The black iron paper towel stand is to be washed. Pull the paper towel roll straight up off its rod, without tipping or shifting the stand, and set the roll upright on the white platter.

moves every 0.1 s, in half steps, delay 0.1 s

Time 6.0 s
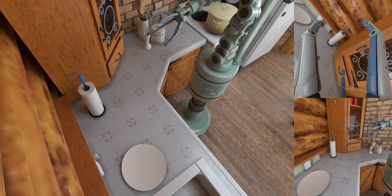C559 R520678467422530445444506582182t500400692i595469692m559581692r441581692l405469692e617622490

hold
Ri504499499l496499499
Ri515495493l485495493
Ri527491486l473491486
Ri530490483l470490483
Ri526492483l474492483
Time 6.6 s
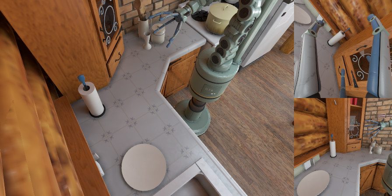C559 R520678467422530445444506583182t500400691i617462681m559581692r441581692l383462681e617622490

Ri515495488l485495488
Ri508497493l492497493
hold
hold
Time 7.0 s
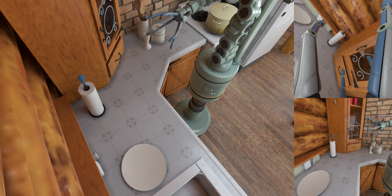C559 R520678467422530445444506583182t500400692i638455666m559581692r441581692l362455666e617622490

R490508494t500506500m497495500r503495500
R473518482501500498500t500512500m493491500r507491500
R453528467t500511500m493491500r507491500
R438536457502498496500t500509500m494491500r506491500
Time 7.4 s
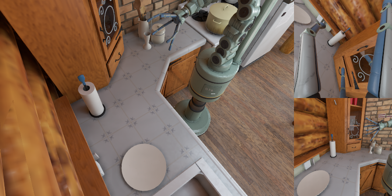C559 R516681464423531445444506582169t500410692i639455665m553573692r447573692l361455665e615624491

R429542453502498494500t500506500m498497500r502497500
R423548450503498493500t500505500m498497500r502497500
R423550446503498493500t500499501i499500501m497496501r503496501l501500501e415526501
R421548445502498494500t500515503i496501504m488483502r512483502l504501504e414528494
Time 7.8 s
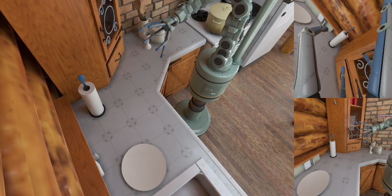C559 R501690454426534442441508580154t500418692i639455665m549568692r451568692l361455665e601628494

R420548447502500494500t500501499i499500500m499499499r501499499l501500500
R420546447502500494500t500511500i499500500m496494500r504494500l501500500
R423548446504502495500t500493498i503499497m506508498r494508498l497499497
R420546447506504496500
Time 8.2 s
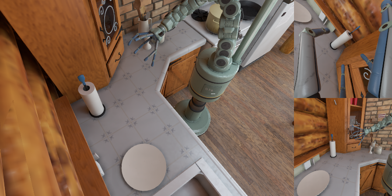C559 R485701442430539440439510579135t500426693i636456667m543560692r457560692l364456667e581635492

R423546446
R422548448504504500500
R420546447506506500500
R421546445506508500500e432544450
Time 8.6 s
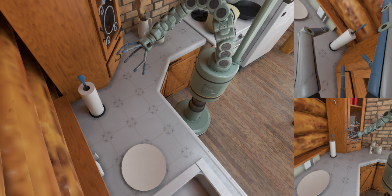C559 R468712431431543442439509579149t500419692i639455665m547565691r453565691l361455665e563642485

R420546447505512504500e437550448
R419546449506512507500
R420546447508514508500
R418544448508516508500
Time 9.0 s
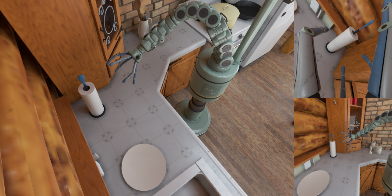C559 R451722419428544447443505582149t500419692i639455665m547565691r453565691l361455665e548652473

R424544453508516508500
R427538461509516510500
R436530467507514509500
R446524473505512509500
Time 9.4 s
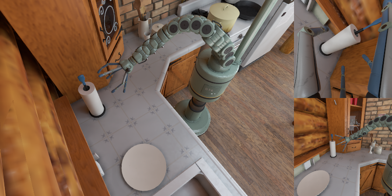C559 R436732409422544455450499586149t500419692i639455665m547565691r453565691l361455665e538664458

R460510486
R482502492
hold
hold
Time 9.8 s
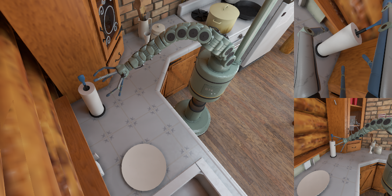C559 R430735407419543459453496588149t500419692i639455665m547565691r453565691l361455665e535670450

hold
R499498502500502500500
Rt500502500m499499500r501499500
R489504495t500506500i499500501m497497501r503497501l501500501
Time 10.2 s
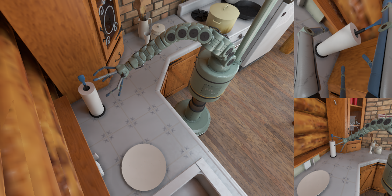C559 R430734407419542460454496589149t500419692i639455665m547565691r453565691l361455665e535670449

R474514489t500517501i494502505m492488502r508488502l506502505
R461524484t500501500i499500500m499499500r501499500l501500500
R455528479t500506500i498501502m495493500r505493500l502501502
R451524477t500493499i504499497m501501499r499501499l496499497
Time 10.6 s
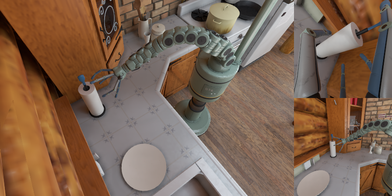C559 R424737404419543460454496589133t500428692i635456668m543559692r457559692l365456668e531673445

R451526477t500498500m500501500r500501500
R455524479t500507500i498500501m495494500r505494500l502500501
R458522480t500503500i500500499m500500499r500500499l500500499
R465518485t500510500i498501502m496494500r504494500l502501502
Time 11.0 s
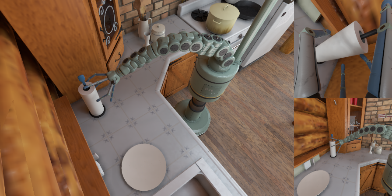C559 R414743399419543460454496589124t500432692i636456668m540555692r460555692l364456668e523681439

R472514488t500499500i503499498m501501500r499501500l497499498
R480508490
R490502494
hold
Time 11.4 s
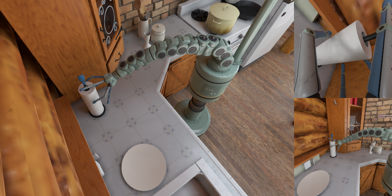C559 R410745397419543460454496589123t500432692i639455665m540555692r460555692l361455665e520688438

Rt500501500
Rt500506500m498497500r502497500
hold
R500500500m498497500r502497500
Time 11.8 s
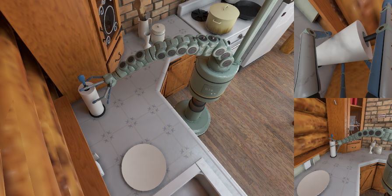C559 R409745397419542460454496589119t500435692i639455665m539554692r461554692l361455665e520689438

Rm497496500r503496500
hold
Rt500501500m497496500r503496500
Rt500502500m497496500r503496500
Rt500503500m497496500r503496500
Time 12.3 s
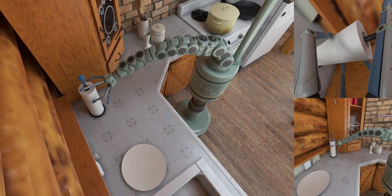C559 R409745397419542460454496589109t500438692i639455665m535548692r465548692l361455665e520689438

Rt500503500m497496500r503496500
Rt500503500m497496500r503496500
Rt500499500m500500499r503496500
Rr503496500
Rt500507499i499500501m497495499r503496499l501500501
Rt500521498i496501504m490486499r510487498l504501504
Rt500533495i491503508m484478497r516478495l509503508
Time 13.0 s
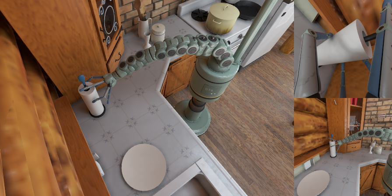C559 R409745397419542460454496589100t500440692i639455665m533545691r469542692l362455665e520689438

Rt500534494i489503509m483476496r518476494l511503509
R500490500t500536492i491503507m481475494r519474493l509503507
R500476500501500498500t500535493i491503507l509503507
R501460498502500496500i491503507l509503507
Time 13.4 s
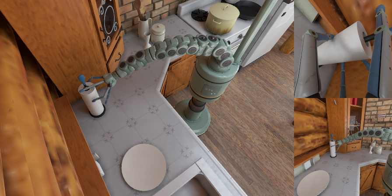C559 R409744397419542460454496589089t500445691i627459675m530541691r473538691l373459675e520689438

R499452497503500493500i490503506m483478495r515479495l510503506
R498454499503500493500i493502505l507502505
R497458507i494502503m484479495l506502503
R500474504501500498500i494502503r515480494l506502503
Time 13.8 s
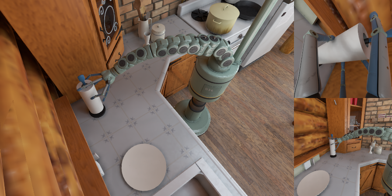C559 R409736396421546461454496589082t500449691i616462683m528538691r474535691l384462683e521682437

R500486500i497501501m485480495l503501501
Ri495502502m485480495l505502502
R499498502i494502503m485480495l506502503
hold
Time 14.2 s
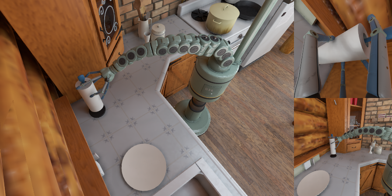C559 R409732397421547461454497589081t500450691i610464686m527537691r475535691l390464686e521680437

Ri495502502m484481495l505502502
R500496500m484481495
R500484500499500502500m484481495
R500470500500500504500m484481495
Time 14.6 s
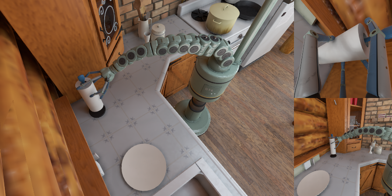C559 R409732397421547461454497589081t500450691i602467689m527537691r475535691l398467689e521680437

R500456500500500504500m484481495
R500448500498500504500t500529494m484481495
R500438500m484481495
R500428500m484481495
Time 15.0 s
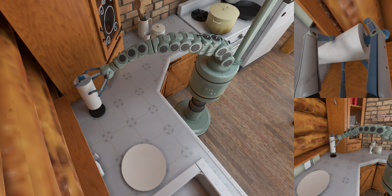C559 R409725397420545461454495589081t500450691i602467689m527537691r475535691l398467689e522675437

R501418498m484481495
R501414498m483481495
R499416502m483481495
R499426502m483481495
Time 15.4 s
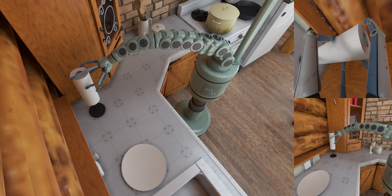C559 R409709397420545460454496589081t500450691i602467689m527537691r475535691l398467689e524667437

R497436501m483482495
R499450497m483482495
R498474499m483482495
R498492499m483482495
